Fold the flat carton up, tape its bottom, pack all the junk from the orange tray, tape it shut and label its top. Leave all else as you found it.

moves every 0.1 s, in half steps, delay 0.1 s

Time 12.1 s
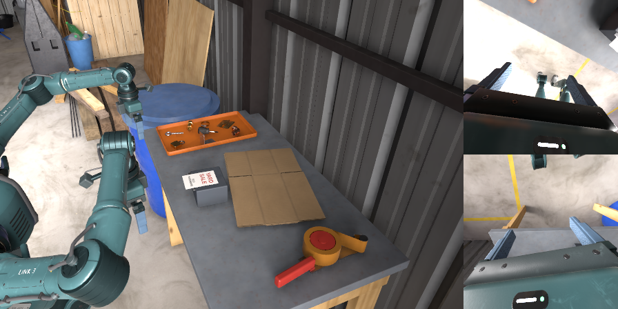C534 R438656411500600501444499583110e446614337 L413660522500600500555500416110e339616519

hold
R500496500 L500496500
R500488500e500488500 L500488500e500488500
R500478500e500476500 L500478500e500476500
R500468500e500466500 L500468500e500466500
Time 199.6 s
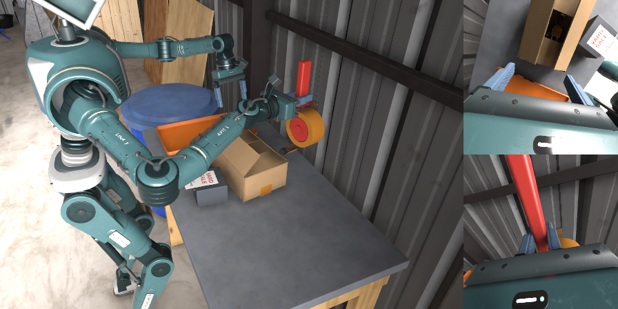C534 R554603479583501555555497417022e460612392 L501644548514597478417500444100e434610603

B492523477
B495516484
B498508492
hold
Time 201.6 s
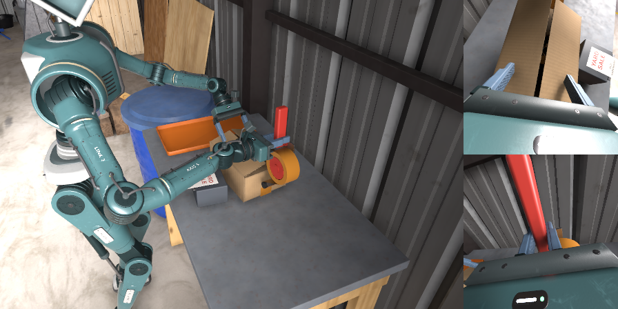C534 R543637478587501549549497413022e437637403 L506674533535570438413501451100e422637606

R488502525 L497528503
R488502525 L497524503
R489500524
R492498515
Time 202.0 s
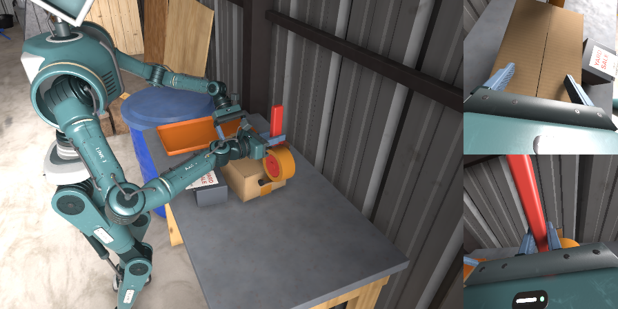C534 R540638483587501549549496413022e437639405 L506676533536569437413501451100e421639606

hold
hold
R500500506
R500496506 L496522504504500504470
R500482506
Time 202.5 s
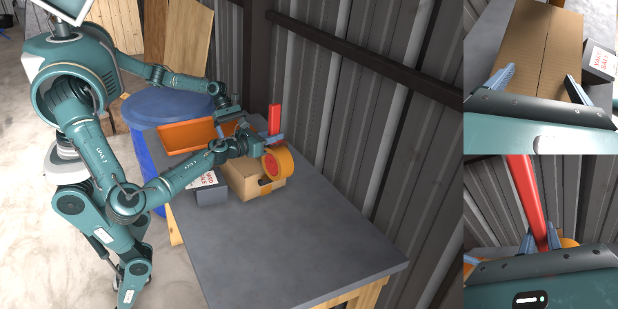C534 R539638484587501548548493413022e437640405 L506676533536569437413501451100e421639606

R501464504
R500456506
R498456507
R492462515504500502500
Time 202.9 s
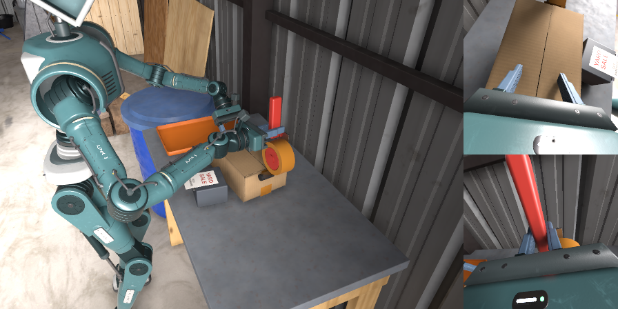C534 R539631484588501548548493413022e439635403 L506676533535569437413500451070e422639605

R486468526501500499500e511496506
R483482537499498499500e509506513 L496522504504500502500
R480492543496498498500
R477500549496498498500
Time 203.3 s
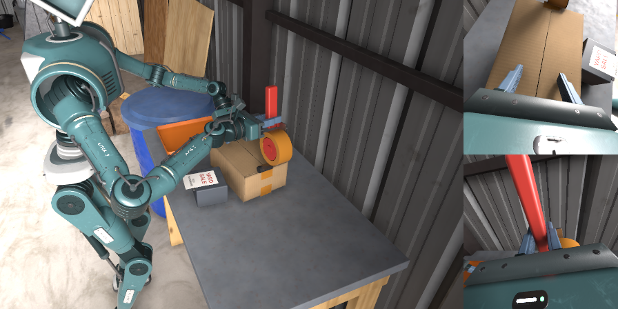C534 R536625489587501548548490413022e442633404 L506676533536569437413500451070e421639606

R477504549494500497500
R477504546492500497500
R478504542490500495500
R487506528
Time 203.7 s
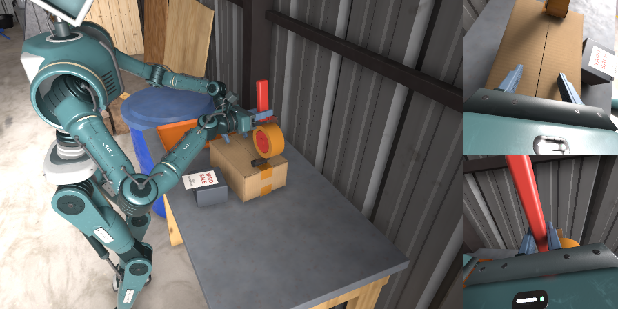C534 R530625499587501548548485414022e444636408 L506676533535569437413500451070e421639606

hold
R501506501
R503506500
R501506504499500501500
R490506525494500500500
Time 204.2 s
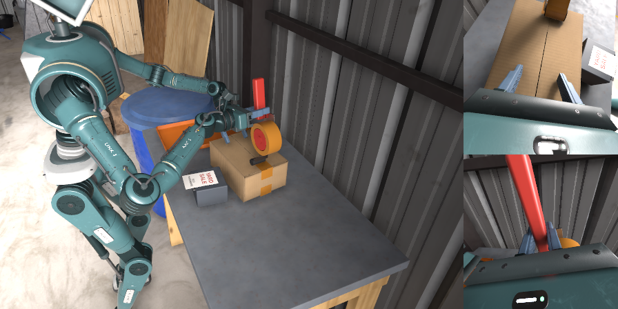C534 R529625502588500548548482414022e445637410 L506676533535569437413500451070e421639605

R478508547492500497500 L498520504
R471508557492500497500 L500510508503500500500
R470508560489498497500 L504500516497500497500
R470510560489498497500 L516486526490502493500
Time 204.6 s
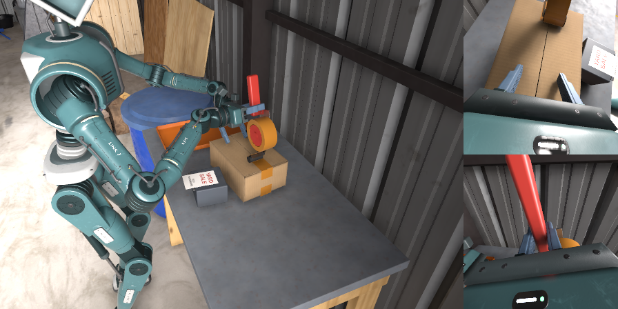C534 R525625510588500548547476415022e447639416 L505676534535569437413500451070e421639606

R468510562489500497500 L531474537482502489500
R466510561489500497500 L547478549474504486500
R466512561489500497500 L560492559468506483500
R468512562490498495500 L561500561467506482500
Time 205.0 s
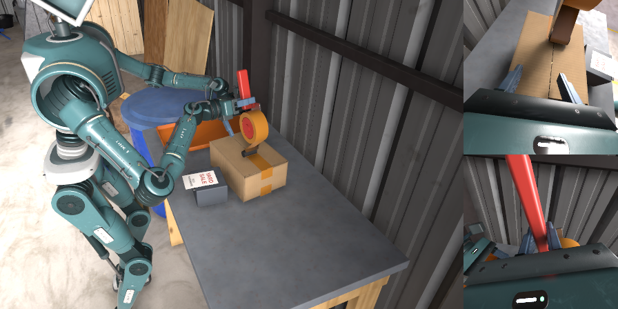C534 R518626522588500548545466417022e451643425 L512672541539558428412500452070e420640606

R468512562490498495500 L556502555471504483500
R468514559490500498500 L539512540478504488500
R468514559490500498500 L523522525483502491500
R469516561489500497500 L509528513490500495500
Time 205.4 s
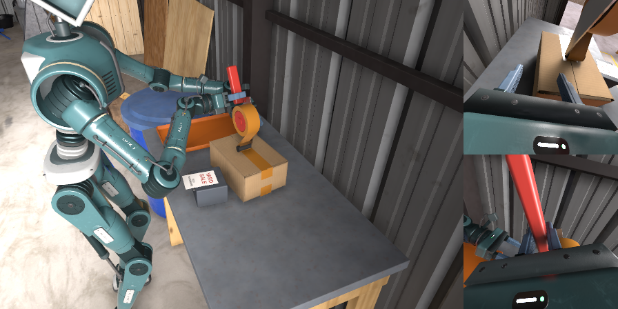C534 R511627535588500548543457421022e453646436 L523673553541536416410500456070e426640597

R469516561489500497500 L503524506
R469516558489500497500 L500518503500500500500
R469518558489498497500
R470518560489498497500
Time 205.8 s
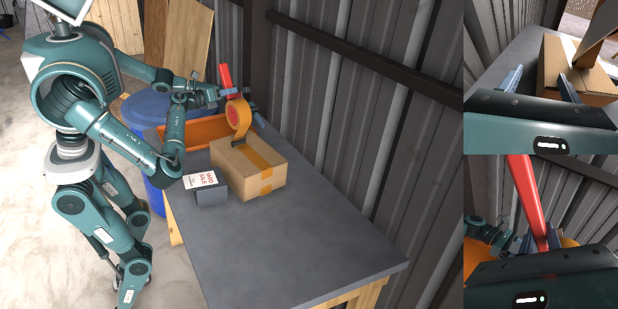C534 R504629548588500548540447425022e453647449 L524676554542530414410499456070e430638592

R470518560489500497500
R471518557490500495500 L498518504
R471518557490498495500
R470518560489498497500
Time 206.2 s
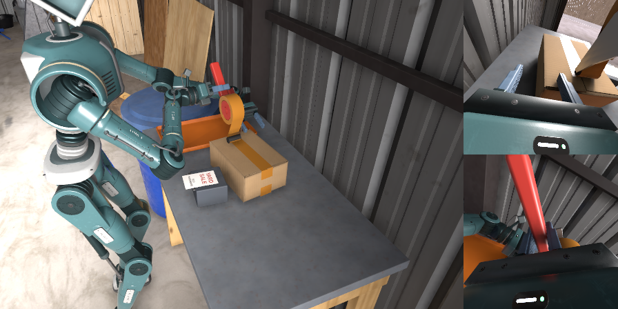C534 R497632560588500548537437432022e453648460 L524676554542529414410499456070e430638592

R470516560489500497500
R471516557492500497500
R472514553492500497500
R477516546493500498500 L499518501
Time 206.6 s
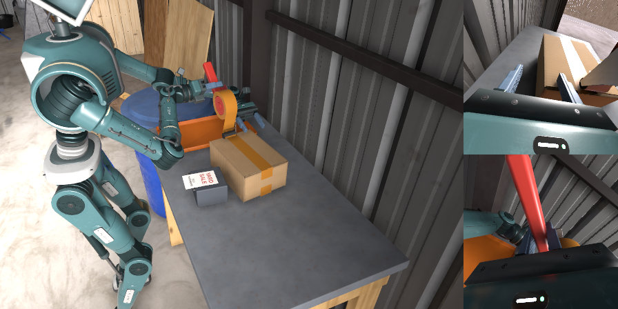C534 R490635572588500548534429438022e451648472 L524676554542529414410499456070e430638592

R483518537496500498500
R492518521
R498522504
R508520488
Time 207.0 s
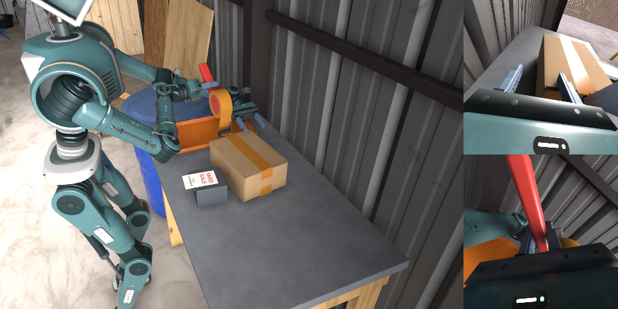C534 R486639580588501548533427440022e447648480 L524676554542529414410499456070e430638592

R514512477496500498500
R511504482
hold
hold
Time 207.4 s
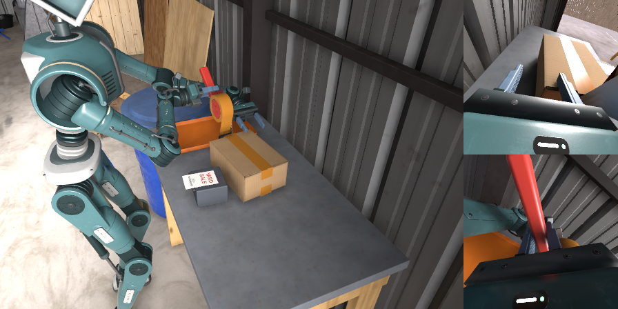C534 R487642577587501549534428440022e448649476 L524676554542529414410499456070e430638592

R507500496
R507502496
R506514497
R507522496
R510518488500500500500
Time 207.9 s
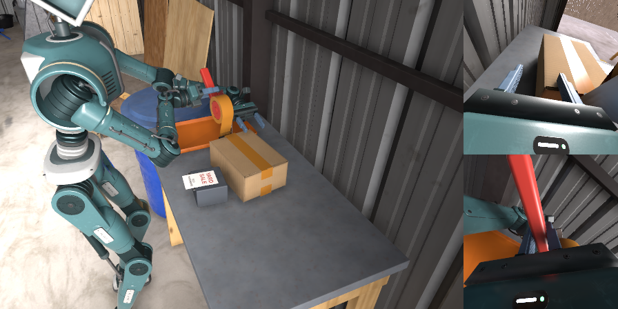C534 R487644577588501548534428440022e447649476 L524676554542529414410499456070e430638592

R515504478510502505500
R521486467518502508500
R524470461525502512500
R518462472532502517500
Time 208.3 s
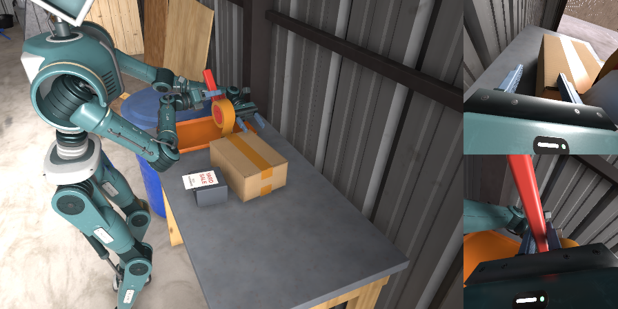C534 R490643572587501549539438431022e447651472 L524676554542529414410499456070e430638592

R509460489533502518500
R500474500522500512500
R500488500
hold
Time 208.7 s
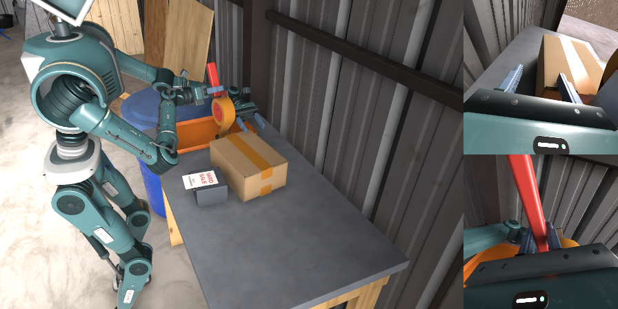C534 R491637570588501548544458421022e447652470 L524676554542529414410499456070e430638592

R503498500
hold
R501500501
R501500501
R503502503
hold
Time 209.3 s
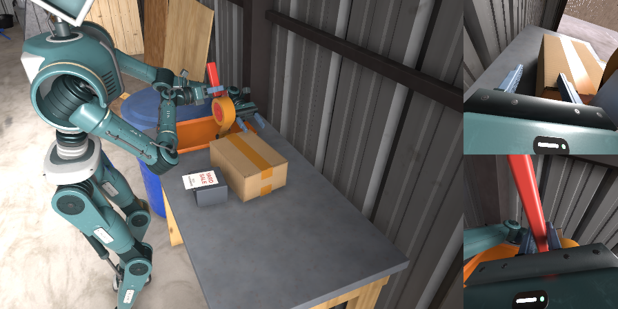C534 R492637570588501548544458421022e447652470 L524676554542529414410499456070e430638592

hold
hold
R505454490507500505500 L497500506508500500500
R511412482515500508500 L497480508
R514392477517500509500 L498462507508498500500
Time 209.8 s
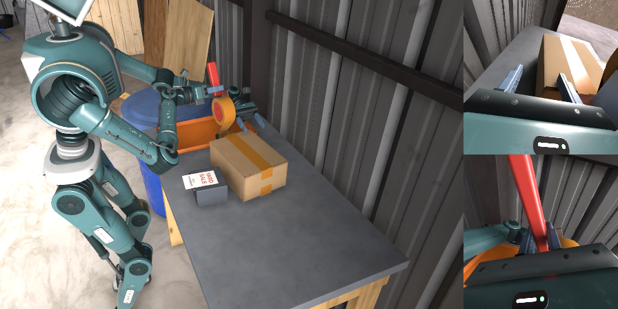C534 R492634569588501548545460420022e447651470 L524676554541530414410499456070e429638593

R512400478517500509500 L498452504
R508430485513500505500 L498432504504500502500e491484538
R505466493506500500500 L500418503e494478538
L499442501e498484524
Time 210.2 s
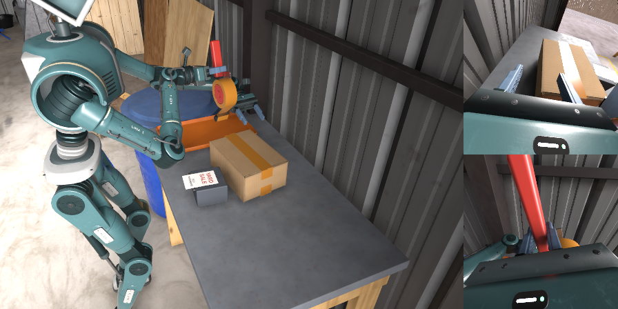C534 R495614565587501549547473416022e452647471 L524665555542534416410500456070e426638600

R500496500500500500500
L500500500
hold
hold
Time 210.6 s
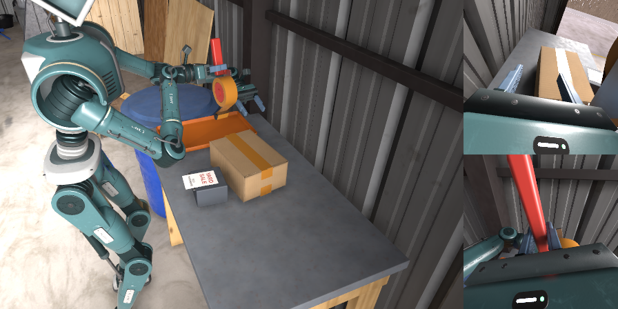C534 R495613565587501549547474416022e452646471 L524658555541535416410500456070e426636603

hold
R499498499
R497498497
hold
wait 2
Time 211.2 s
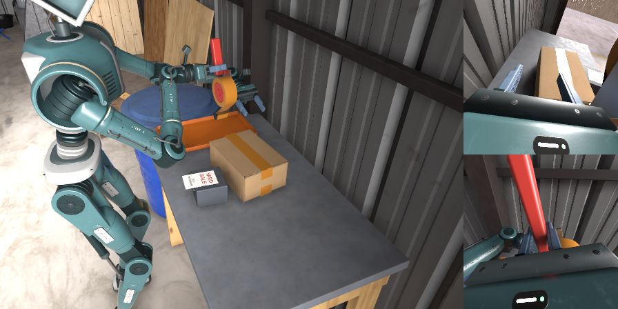C534 R495613565587501549547474416022e452647471 L524658555541534416410500456070e426636603

B500499500
B501495500
B502490500
B503486500
B503481500
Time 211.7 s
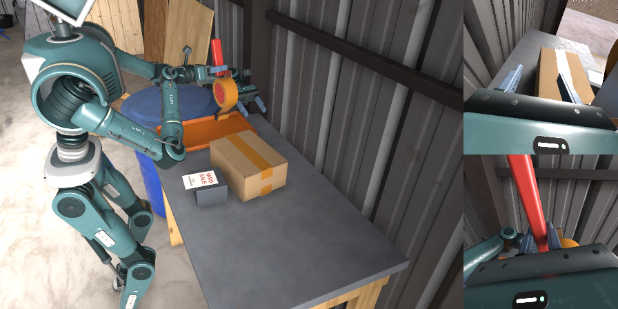C534 R496613562587501549547474416022e453647469 L525658553541534416410500456070e427636601

B504477500
B505473500
B505470500
B506467501
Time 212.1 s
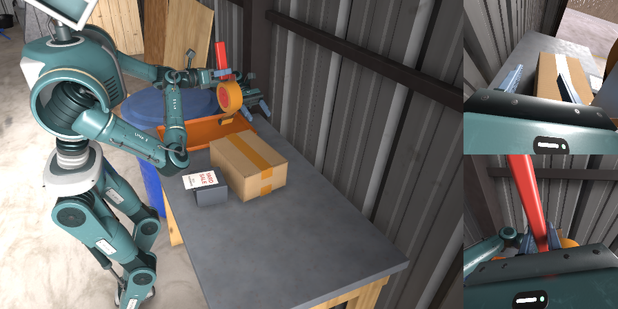C534 R500613552587501549547474416022e456647460 L529658543541534416410500456070e430636592

B506465501
B507463500
B507462500
B507462500
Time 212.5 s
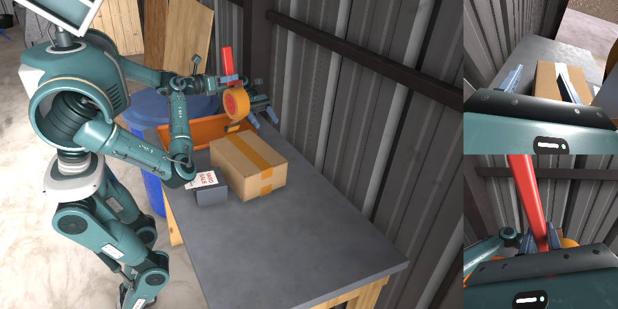C534 R506613538587501549547474416022e462647446 L535658529542534416410500456070e436636578

B506463500
B506465500
B506466501
B506468501
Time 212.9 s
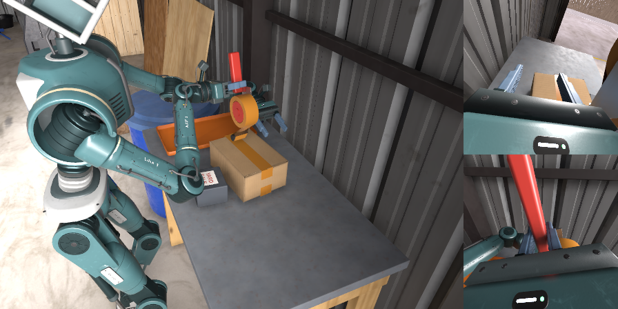C534 R512613523587501549547474416022e469647431 L541658514542534416410500456070e442636563

B505471500
B504475500
B504479500
B503484500
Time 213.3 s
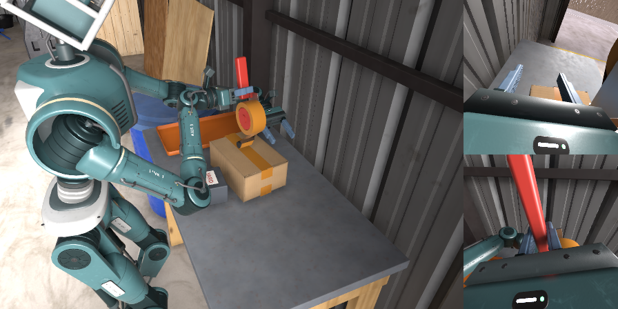C534 R517613512587501549548474416022e474647420 L546658503542534416410500456070e447636552

B502488500
B501493500
hold
hold
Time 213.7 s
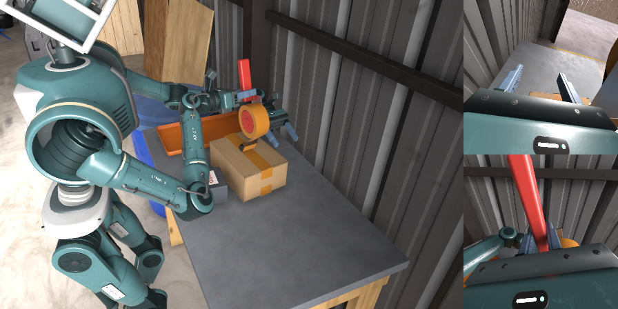C534 R518613508587501549547474416022e476647415 L548658499542534416410500456070e450636546

R505498490519504526500
R508500476537508553500
R513506464547510563500
R516516455547514563500
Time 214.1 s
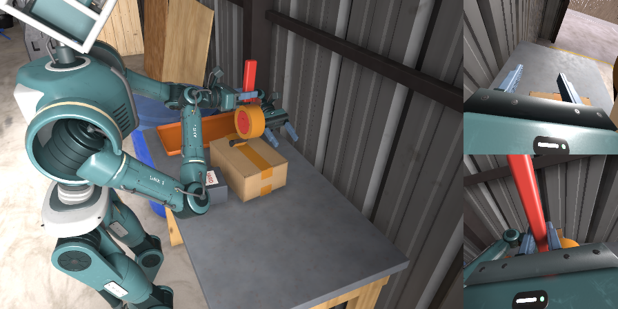C534 R520613505587515547548502412022e473648417 L548658499542534416410500456070e450636546

R521528443544520560500
R524538432543524559500
R529550422543528559500e455532504
R531560415541532560500
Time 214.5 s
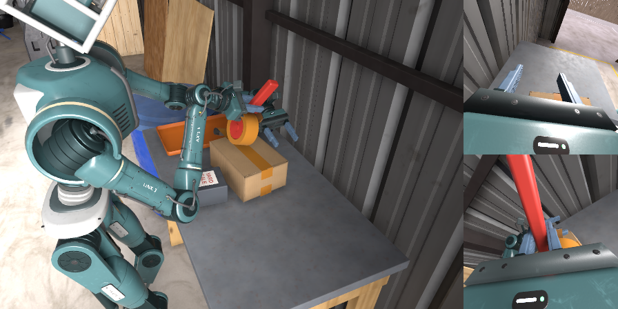C534 R525620492581538544523549416022e466654419 L548658499542534416410500456070e450636546

R532568408538536560500
R536574400537540558500
R537580395534544555500e470516500
R537584393533546554500e477510505
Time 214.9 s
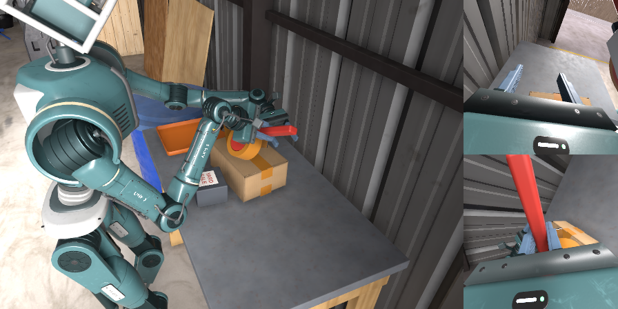C534 R532636472571560538475571434022e457660418 L548658499542534416410500456070e450636546

R539586391530550554500e488504505
R537584393527552554500e501498504
R536582394525556551500e513492502
R534580398522556548500e521490500
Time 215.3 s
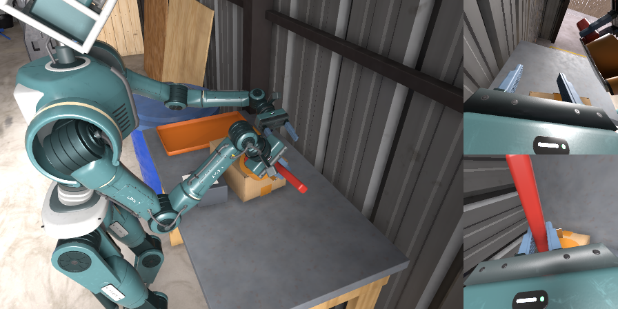C534 R540655449555578529429563468022e454661419 L548658499542534416410500456070e450636546

R531580398519560548500e530484497
R530574402516564545500e537480496
R528568409512566543500
R525562420510566540500
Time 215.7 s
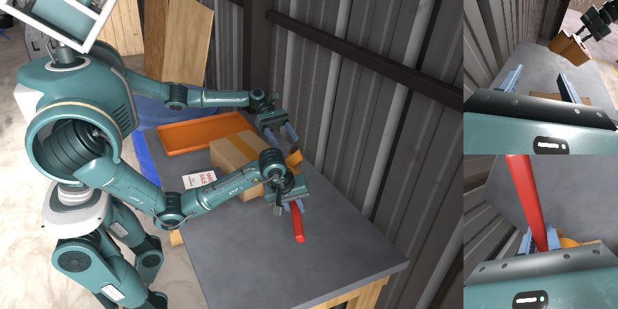C534 R548672427537591518407535514022e460658418 L548658499542534416410500456070e450636546

R520552430505568538500
R514544438501570537500
R511532452497568532500
R507528466496564528500
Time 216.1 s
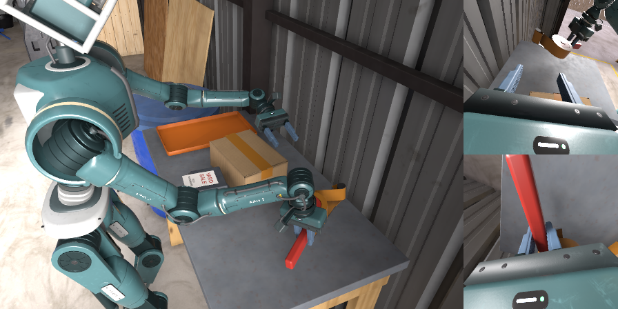C534 R551684413515599506421508561022e470652416 L548658499542534416410500456070e450636546

R505536476495550521500
R502552485495534513500
R500564494498518504500
R501564499
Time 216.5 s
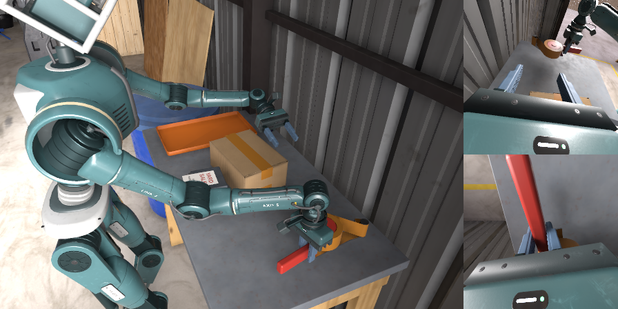C534 R552694408501600499445501584022e477646415 L548658499542534416410500456070e450636546

R500550500
R500530500
R501512501
hold
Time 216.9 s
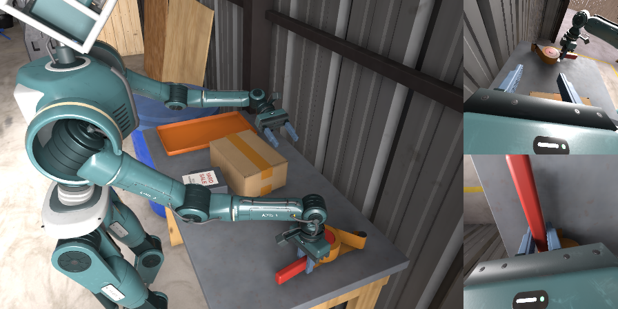C534 R552704408501600499446501584022e476647413 L548658499542534416410500456070e450636546

R500498500503500500500
hold
hold
hold
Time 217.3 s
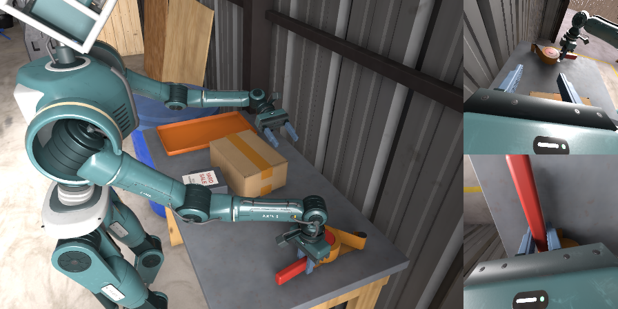C534 R552704408500600500446500584022e477647413 L548658499542534416410500456070e450636546

hold
hold
R503496500
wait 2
R500498500503500497500
hold
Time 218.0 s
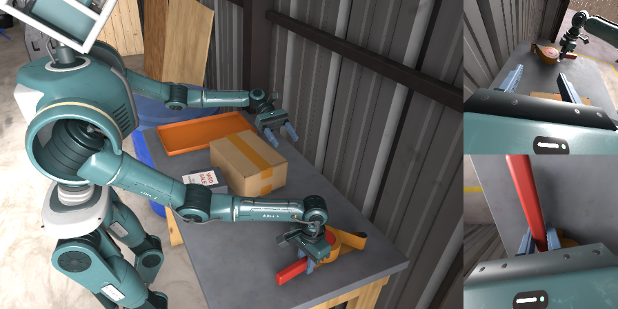C534 R552704408500600500446500584022e477646412 L548658499542534416410500456070e450636546

R501500501500500500528
hold
hold
hold
